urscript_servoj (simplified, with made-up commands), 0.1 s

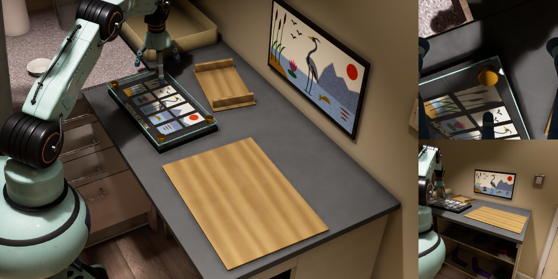R joints -46 52 56 -6 68 89, 447 469 52, -1 -1 -100, 75 -66 0, 142, tips 0 -82 147, 71 41 146, -71 41 147. Torso joints 286. Base. Camera -19 -1202 1171, 28 71 -64, 93 -36 0
servoj([-0.7982, 0.9060, 0.9823, -0.0967, 1.1833, 1.5537])
rq_move(0)
set_thumb([0.000, -0.082, 0.147])
set_index([0.071, 0.041, 0.146])
set_middle([-0.071, 0.041, 0.147])
set_torso([0.286])
set_base([0.000, 0.000, 0.0000])

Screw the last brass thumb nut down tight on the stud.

servoj([-0.7993, 0.8878, 0.9796, -0.0959, 1.2039, 1.5526])
set_base([0.000, 0.000, 0.0001])
